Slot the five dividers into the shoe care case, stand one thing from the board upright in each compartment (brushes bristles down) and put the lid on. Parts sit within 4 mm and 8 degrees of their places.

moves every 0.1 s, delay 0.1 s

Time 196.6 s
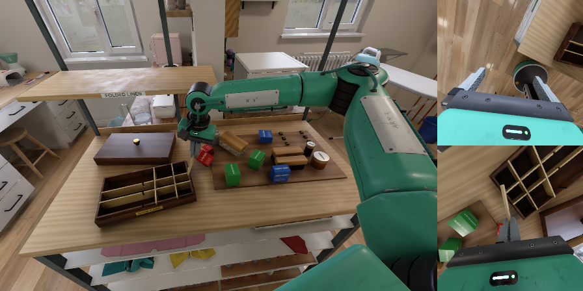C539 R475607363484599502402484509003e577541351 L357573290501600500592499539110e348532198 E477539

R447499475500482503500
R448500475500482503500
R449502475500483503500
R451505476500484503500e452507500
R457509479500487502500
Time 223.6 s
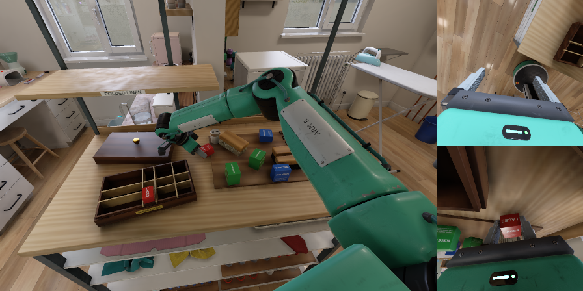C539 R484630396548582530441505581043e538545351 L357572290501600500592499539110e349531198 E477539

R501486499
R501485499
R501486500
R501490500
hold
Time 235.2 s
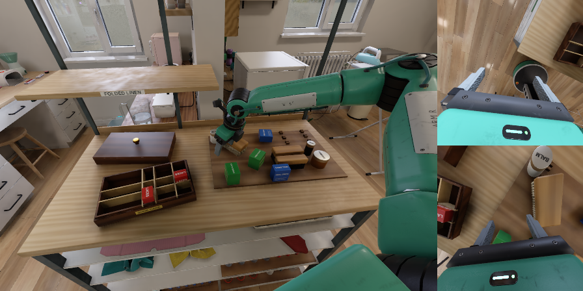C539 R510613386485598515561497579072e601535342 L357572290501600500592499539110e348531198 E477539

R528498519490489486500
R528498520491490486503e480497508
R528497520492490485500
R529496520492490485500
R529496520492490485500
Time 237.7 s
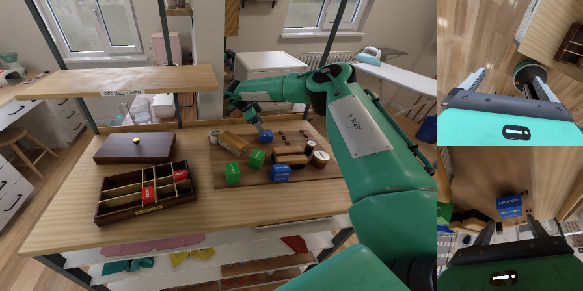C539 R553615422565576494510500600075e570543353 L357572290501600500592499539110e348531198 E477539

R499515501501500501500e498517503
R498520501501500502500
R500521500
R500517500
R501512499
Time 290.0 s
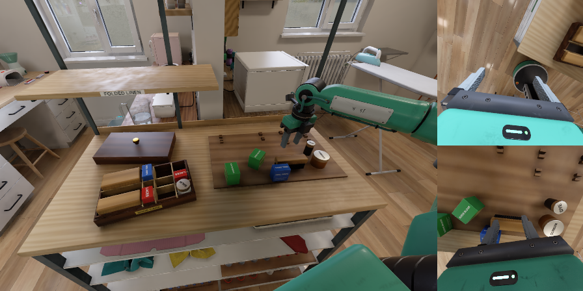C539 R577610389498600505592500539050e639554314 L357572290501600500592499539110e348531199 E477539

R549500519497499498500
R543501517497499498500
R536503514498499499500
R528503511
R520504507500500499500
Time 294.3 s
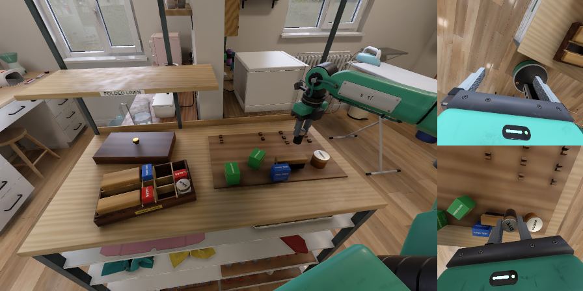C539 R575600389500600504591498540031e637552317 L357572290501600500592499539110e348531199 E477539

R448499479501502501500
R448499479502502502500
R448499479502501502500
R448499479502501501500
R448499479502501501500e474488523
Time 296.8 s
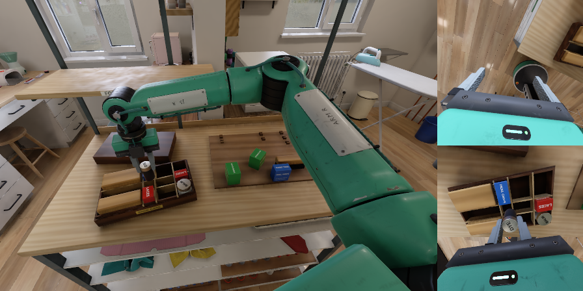C539 R444606347501600501595499531031e537539350 L357572290501600500592499539110e349531198 E477539

R499515499
R502509499
R502504500
hold
R501500500
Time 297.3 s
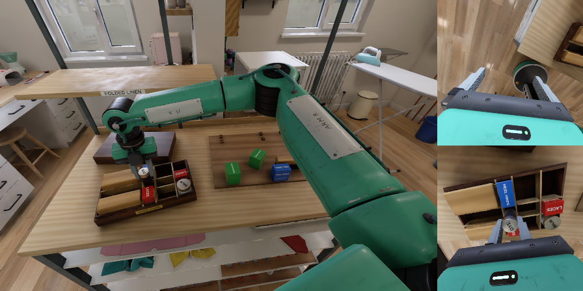C539 R443611347500600500595499531031e536542350 L357572290501600500592499539110e349531198 E477539

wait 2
R502499499
hold
R501501499
R501503499
R502505499
R502505500
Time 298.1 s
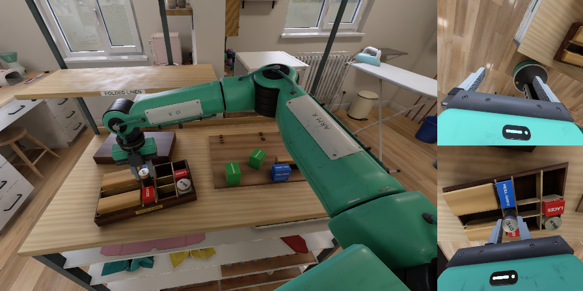C539 R443612347500600501595499531031e535543350 L357572290501600500592499539110e349531198 E477539

R502505500
R501505499
R501505499
R501504499
R501504499
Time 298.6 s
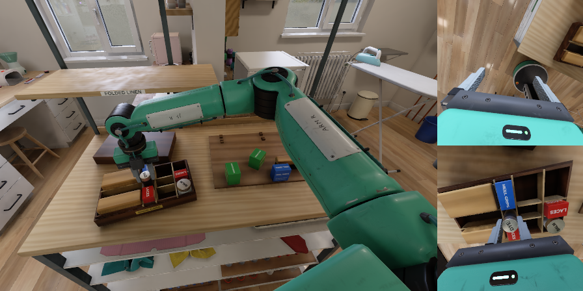C539 R443616347500600501595499531031e535544351 L357572290501600500592499539110e349531198 E477539

R501504499
R502505500
R502505500
R501505499
R501504499
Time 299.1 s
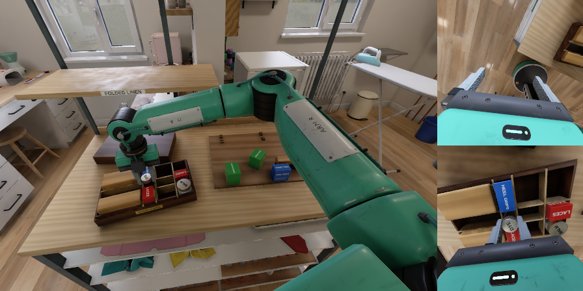C539 R443618347500600501595499531031e535546351 L357572290501600500592499539110e349531198 E477539

R501504499
R501505500
R501505499
R502504499
R502503499
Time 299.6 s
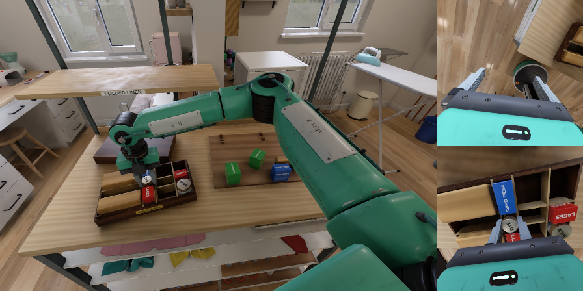C539 R443621347500600501595499531031e535547351 L357572290501600500592499539110e349531198 E477539

hold
hold
R501501500500500500510
R501501500500500499507
hold
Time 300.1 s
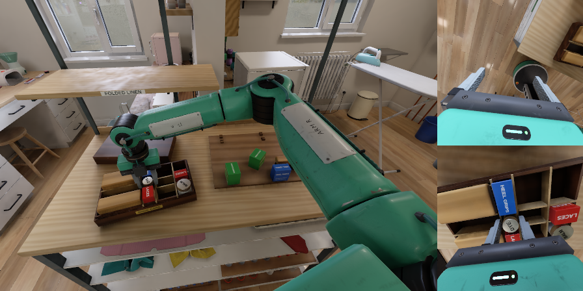C539 R443622347501600501595499531040e534548351 L357572290501600500592499539110e349531198 E477539

R501498499500500500500
R502494498
R502488498500500501500
R504481499
R509476501500499500500e509487500
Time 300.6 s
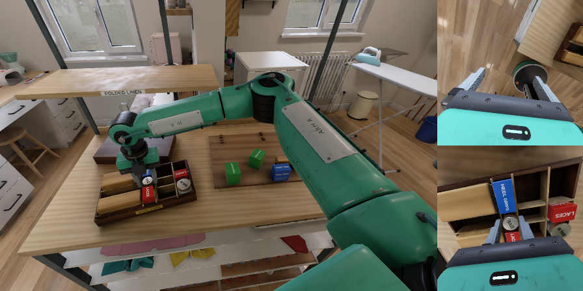C539 R443618347500600501595499531038e535546351 L357572290501600500592499539110e349531198 E477539

R522476504500495500500e520485502
R538481508500490500500
R551487511500486500500
R557492512500483500500
R557496512500483500504
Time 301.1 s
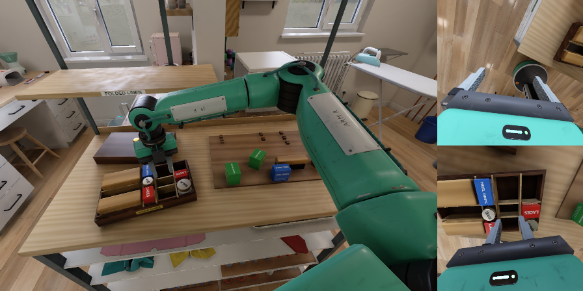C539 R463610351500600501587499548038e555541353 L357572290501600500592499539110e349531198 E477539

R557499511499483500500
R557499512499482500503
R557499512500482500500e553503492
R557500512500483500500e552502489
R557500512500483499500
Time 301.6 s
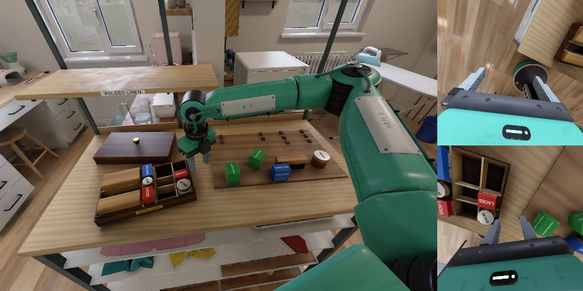C539 R492610358500600501568500573044e585542350 L357572290501600500592499539110e348531198 E477539

R557499512500482499503
R557499512500482500500
R557499512500483500500
R557500512500483500500e545508476
R556500512500483500500e543508474
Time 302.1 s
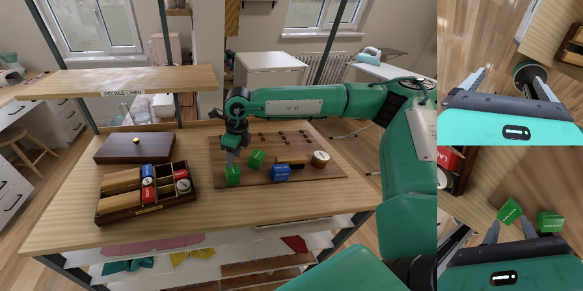C539 R521610365500600501542499591047e611547339 L357572290501600500592499539110e348531198 E477539

R556499512500482500500e539508473
R556499513500482500500e537509472
R556499513500483500500e533510472
R555500512500483500500e530509472
R553501512501483499500
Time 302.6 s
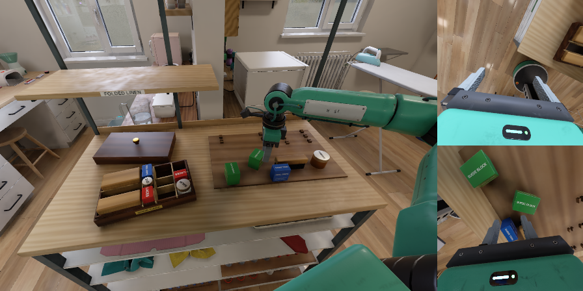C539 R550610372500600500512500599047e631551324 L357572290501600500592499539110e348531198 E477539

R549502511501484499500
R543503509500487500500
R535503508500490500500
R527504506500494500500
R519505504501497499500
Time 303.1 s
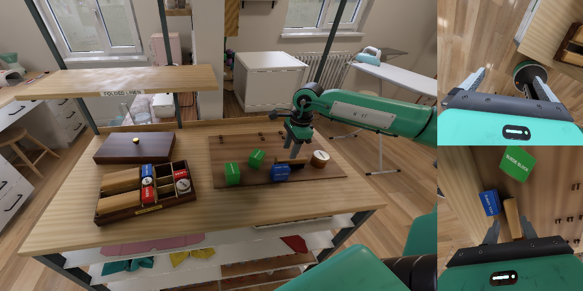C539 R571612377500600500490500600047e640556313 L357572290501600500592499539110e348531199 E477539

R510506502
R503504500
R500502499500500500500
hold
hold
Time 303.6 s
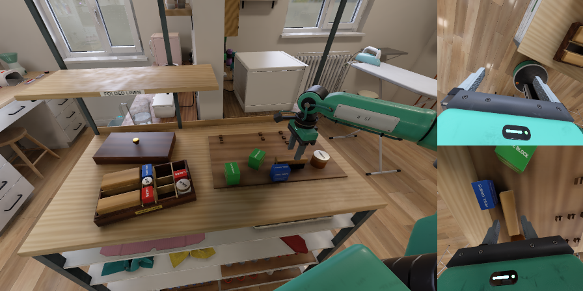C539 R574614377501600500489500599047e641556312 L357572290501600500592499539110e348531199 E477539

hold
R500503499
R500507500
R500511500
R500513500
R501511500
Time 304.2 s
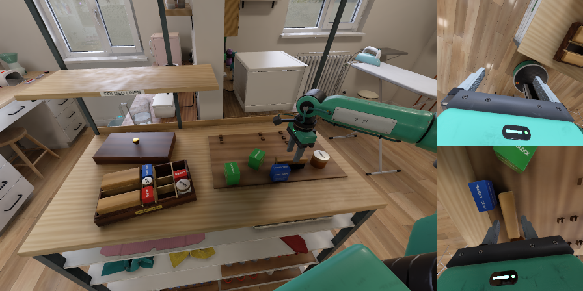C539 R574619378501600500489500599047e641557312 L357572290501600500592499539110e348531199 E477539

R501507499
R500503499
hold
hold
R501499499500500500476
hold
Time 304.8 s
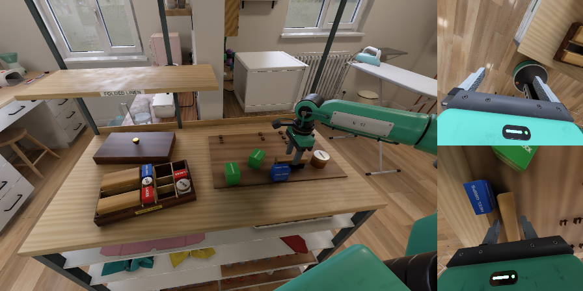C539 R574621378501600500489500599047e640557313 L357572290501600500592499539110e348531199 E477539

hold
hold
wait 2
R501492499
R501484498
R501472499
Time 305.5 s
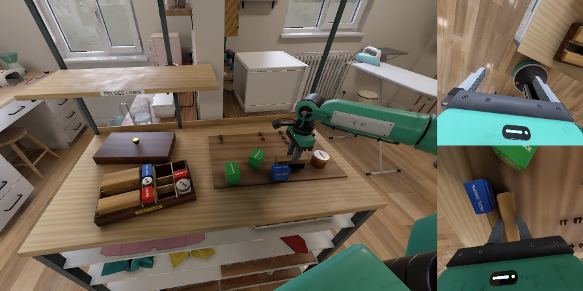C539 R574619378501600500489500599032e641557312 L357572290501600500592499539110e348531199 E477539

R498463499
R488459497e494488507
R475462494500499500500
R461472490
R451483486500498500500
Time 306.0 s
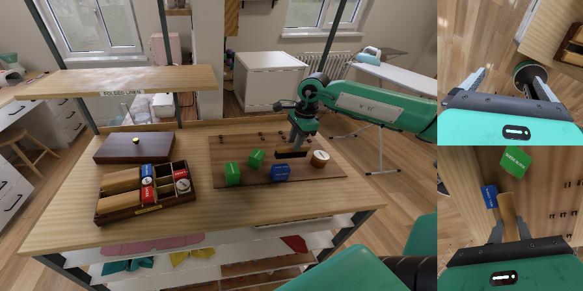C539 R567601376500600501489499599032e637552317 L357572290501600500592499539110e348531199 E477539

R447492485500498500500
R445496484500497500500
R446498484e467487530
R446499485500498500500e465485529
R446499485500498501500e462486528
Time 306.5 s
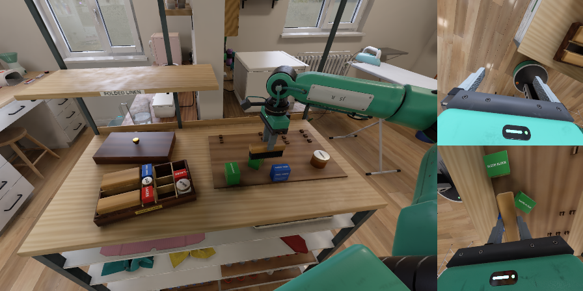C539 R539598369501600501485499599032e622545331 L357572290501600500592499539110e348531198 E477539

R445499485499497501500
R446499486
R446499486500498500500
R446499485500498500500e452491523
R446499485500497501500e450490520
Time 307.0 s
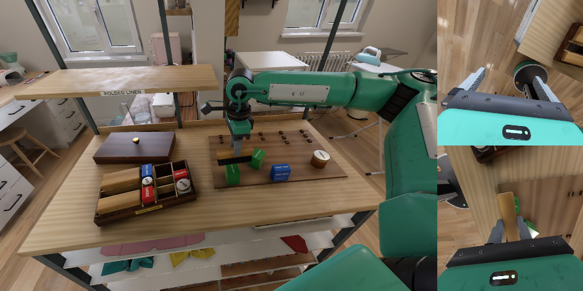C539 R510598362501600500481500598032e599540344 L357572290501600500592499539110e348531198 E477539

R446499486
R446499486501498501500
R446498486501498500500
R446499486500498500500
R446499486500497501500e445497506
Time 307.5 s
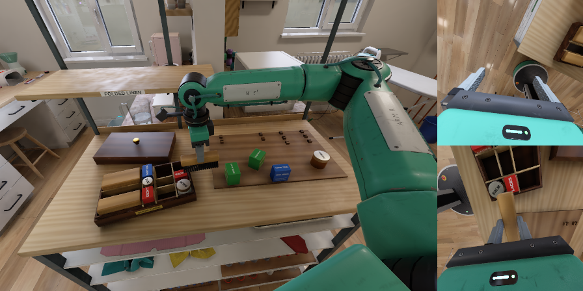C539 R481598355501600501477500597032e572538352 L357572290501600500592499539110e348531198 E477539

R447499486e446496502
R447498487501498501500
R446499487500498501500
R446499486500497501500
R447500486
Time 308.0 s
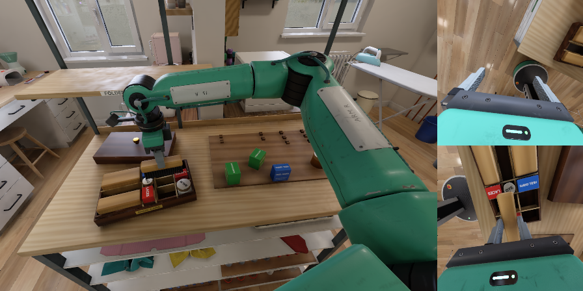C539 R453598348500600500473500596032e543537351 L357572290501600500592499539110e349531198 E477539

R448502487501498501500
R451505488501498501500
R457509489
R465512491500499501500
R480517495e476510492
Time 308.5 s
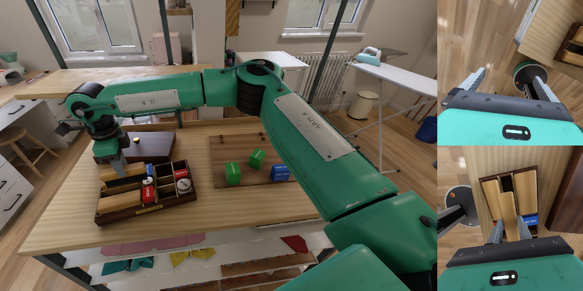C539 R427601341500600500470500595032e519541345 L357572290501600500592499539110e349531199 E477539

R493519499
R501515500501500500500
R502510500
R501504499
R501502499
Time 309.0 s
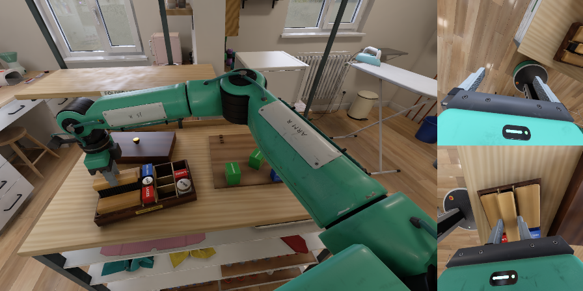C539 R423609340500600501470499595032e516543344 L357572290501600500592499539110e349531198 E477539

hold
hold
hold
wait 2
R503498500
hold
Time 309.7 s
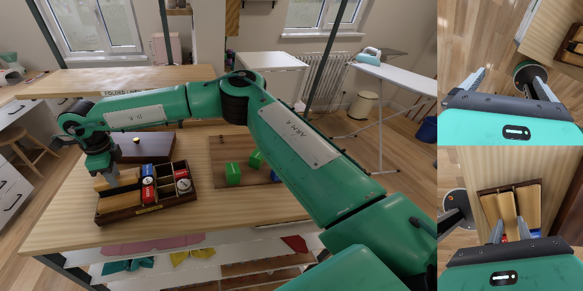C539 R423609340500600501470499595032e517543344 L357572290501600500592499539110e349531199 E477539

hold
R502499499
hold
hold
R500501499499499501500
R500503500498499501500
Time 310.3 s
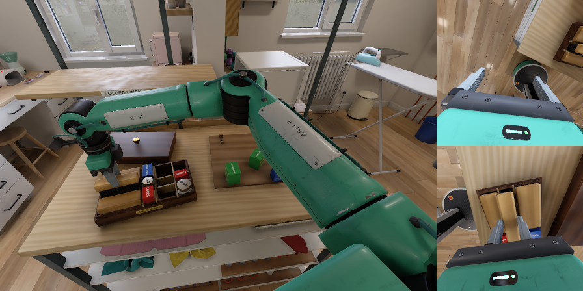C539 R423609340500600500469500595032e517544344 L357572290501600500592499539110e349531199 E477539

R500504500
R501504500
R501504499
R501504499
R501504499
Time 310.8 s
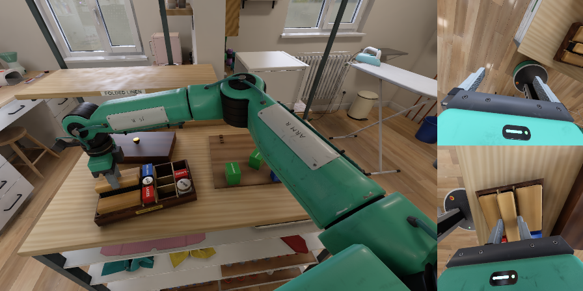C539 R423612340499600499469501595032e517546344 L357572290501600500592499539110e349531199 E477539

R502505499
R502504499
R501504500
R501504500
R502504499
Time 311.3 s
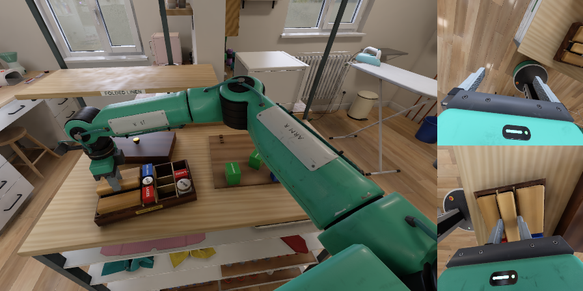C539 R423615340499600499469501595032e516547344 L357572290501600500592499539110e349531198 E477539

R502504499
R501504499
R501504499
R501504499
R502503500
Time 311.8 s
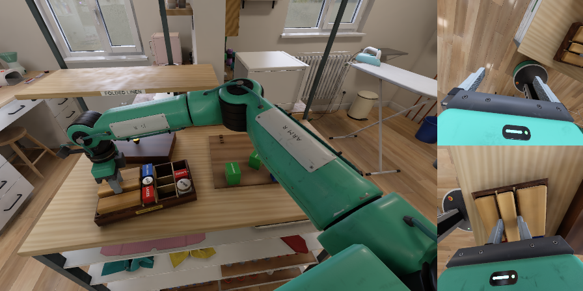C539 R423618340499600499469501595032e516549345 L357572290501600500592499539110e349531198 E477539

hold
hold
R501499499
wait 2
R501499499
R501499499500500499500
hold
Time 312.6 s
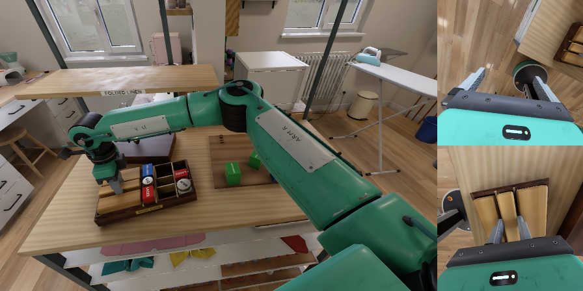C539 R423618340500600499469501595032e516549344 L357572290501600500592499539110e349531198 E477539

hold
R501499499
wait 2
R501499500500500500510
R501499500500500500507
hold
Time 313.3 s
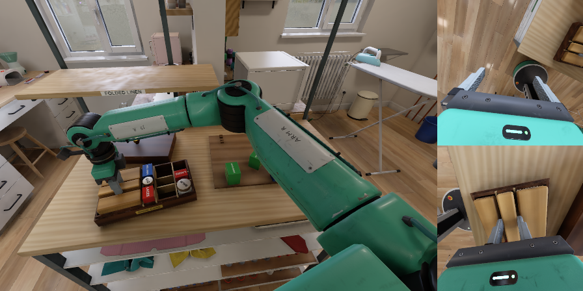C539 R423618340501600499469501595040e515549344 L357572290501600500592499539110e349531199 E477539

R502499499
R502496499
R503489498
R509482500
R518479504500499500500
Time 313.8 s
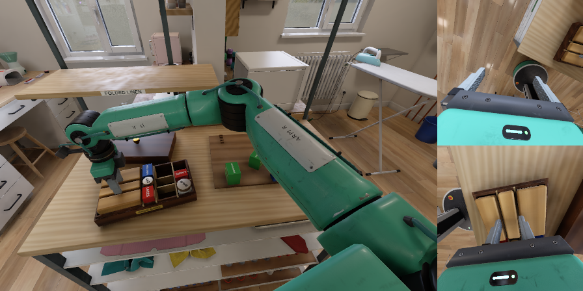C539 R424615340501600499469501595039e517547345 L357572290501600500592499539110e349531199 E477539

R531481510500496500500
R544486515500494500500
R553492517500492500504
R556495518500491500500
R556498518499491500505
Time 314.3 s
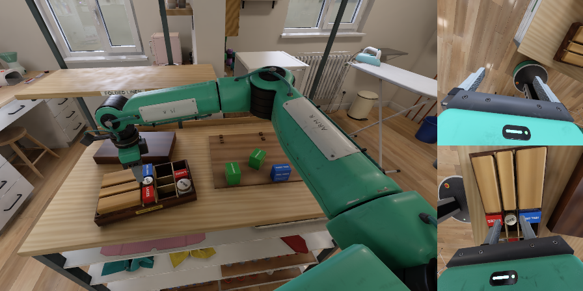C539 R446609348500600500458500591043e539543351 L357572290501600500592499539110e349531198 E477539

R555499518499492500500e551498507
R555500517500492500505
R556499517500491500500
R556499518500491499505
R556499519500491499500
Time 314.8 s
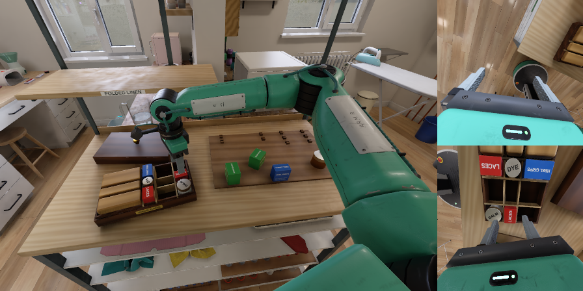C539 R474609358500600499445501583058e567543353 L357572290501600500592499539110e349531198 E477539

R555499518500491500500
R555499518500492500500e551502490
R555499518500492500503
R555499518500491500500
R555500518500491500500
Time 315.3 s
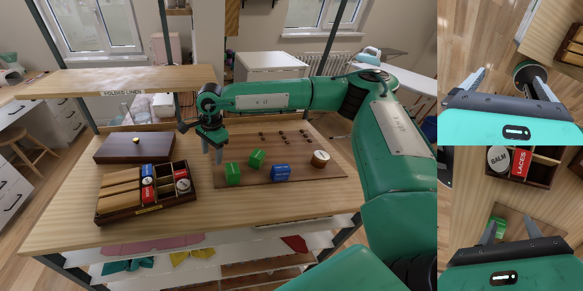C539 R502609368500600500432500573061e593545348 L357572290501600500592499539110e348531198 E477539

R555500518501491500500
R554500518501492500500e539504481
R552501517500492500500
R548502516500493499500
R542504514501493499500
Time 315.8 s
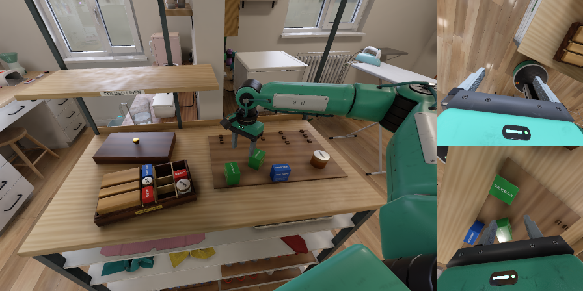C539 R529610377500600500422500563061e614549338 L357572290501600500592499539110e348531198 E477539

R534505512501495500500
R527506509500497500500
R518507505
R509507502
R503505500
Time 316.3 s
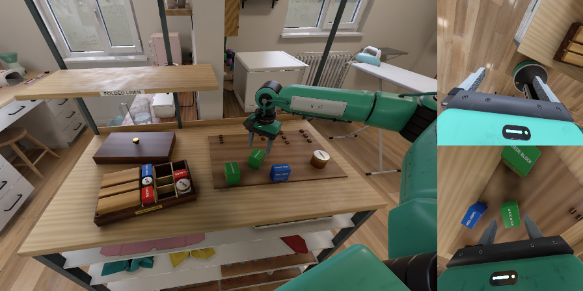C539 R541613381500600500419500558061e621552333 L357572290501600500592499539110e348531198 E477539

hold
hold
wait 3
R499500499
hold
hold
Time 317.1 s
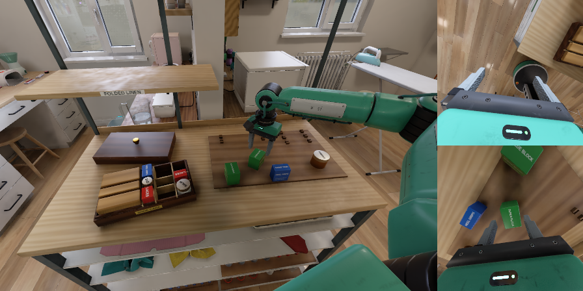C539 R541614382501600500419500558061e621552333 L357572290501600500592499539110e348531198 E477539

hold
R500504499501499500500
R500510500
R500516500500499500500e498502502
R500518500500499501500e496501503
R500514500e498504502
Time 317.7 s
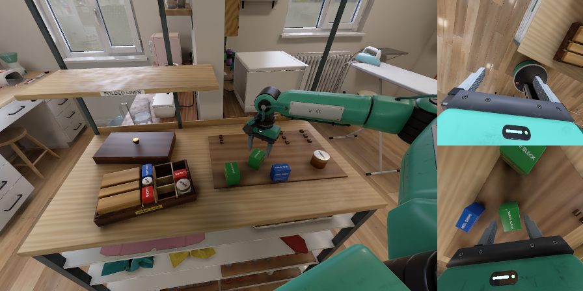C539 R541619382500600501418500557061e620553333 L357572290501600500592499539110e348531198 E477539

R500509500501499500500e498503502
R501504499e499502501
hold
hold
R500499499500500500475
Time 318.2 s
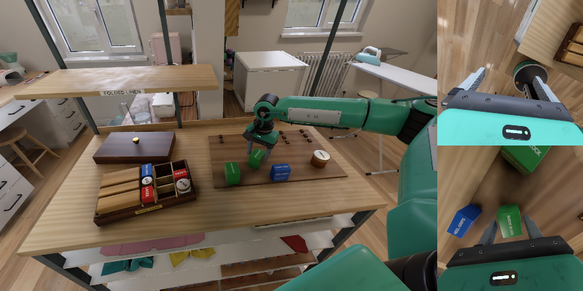C539 R541622382500600502417499556061e621554333 L357572290501600500592499539110e348531198 E477539

hold
hold
hold
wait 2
R501493499
R502485498
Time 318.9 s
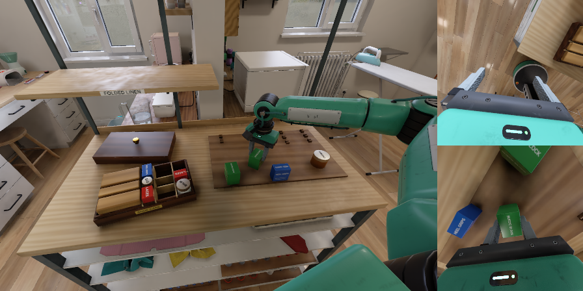C539 R541622382500600502417499556044e621553333 L357572290501600500592499539110e348531198 E477539

R501473498
R499464498
R491460494500502500500
R481461489500504500500
R468471483500507500500e480485513
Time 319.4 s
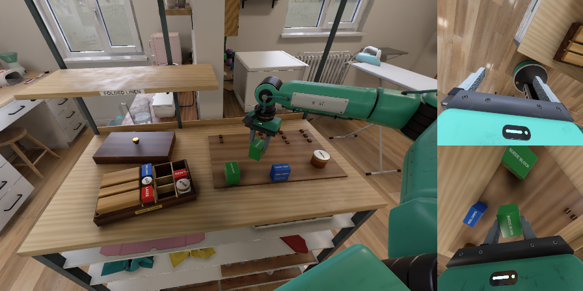C539 R537605380500600502419499559044e619549334 L357571290501600500592499539110e348531198 E477539

R458482478500510499500e471484518
R452491475499512500500e467488520
R451495474499512500500e465491520
R452498473500511500500e463491519
R452499473500511500500e460491518
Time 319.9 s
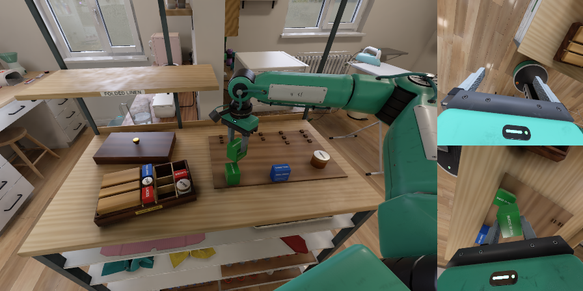C539 R513600367501600502432500573044e603543343 L357572290501600500592499539110e348531198 E477539

R452499474500512500500e458492517
R452499475500512501500e456492515
R452499474500511501500
R453499474499511500500
R452499474500512500500
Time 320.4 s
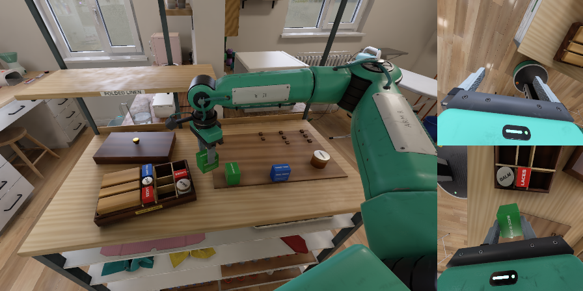C539 R488600354501600501449500586044e580538350 L357572290501600500592499539110e348531198 E477539

R453501475500512500500
R454503476500511501500e451495504
R457506477500510501500
R464509480500508500500
R471513484500506500500
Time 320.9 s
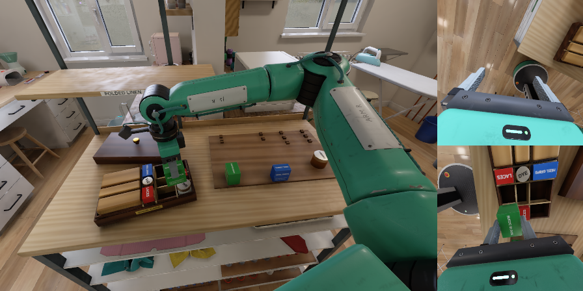C539 R464603342502600501466500594044e556537352 L357572290501600500592499539110e349531198 E477539

R483516491500504501500
R493519496
R500515499
R501509499
R501504499
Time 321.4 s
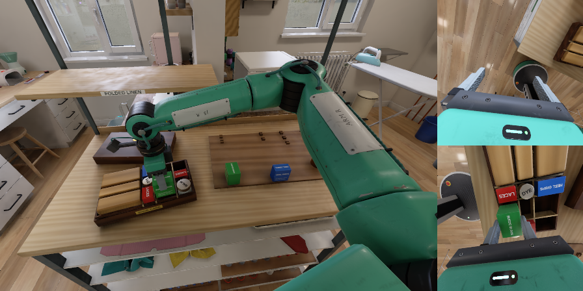C539 R459611340501600501469500595044e550541353 L357572290501600500592499539110e349531198 E477539

hold
hold
R502499500
hold
hold
